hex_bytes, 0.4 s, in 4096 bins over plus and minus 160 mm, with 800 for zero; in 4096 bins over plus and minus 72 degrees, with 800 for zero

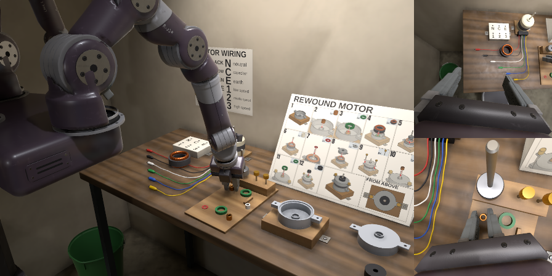R 51 546 946, 13 90 41, 95 0 -30, 21. L -375 278 1151, 39 87 31, 64 -1 -77, 94. Base. Camera 571, -2 37 93, 100 5 0

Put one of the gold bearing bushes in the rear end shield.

81A8007BE800800800C60800800800800800800000800800800
